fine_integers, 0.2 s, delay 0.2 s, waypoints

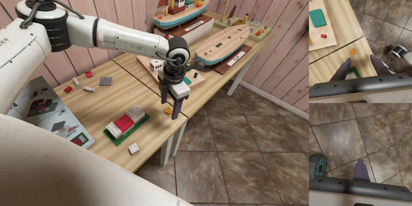R 73 -423 333, 19 -27 -94, -5 -96 26, 0. L 478 125 825, 0 0 -100, -63 -78 0, 76. Base. Head 25 52. Camera 138 32 1305, 56 26 -79, 42 -91 0
7275,-42337,33311,28581,-343,2866,0,47794,12468,82463,-29627,10417,37,7643,0,0,0,4372,9070

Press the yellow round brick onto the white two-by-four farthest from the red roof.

7206,-42360,33305,28585,-352,2858,0,51423,13668,79336,-30088,8836,2,4783,0,3,-2,4293,9048
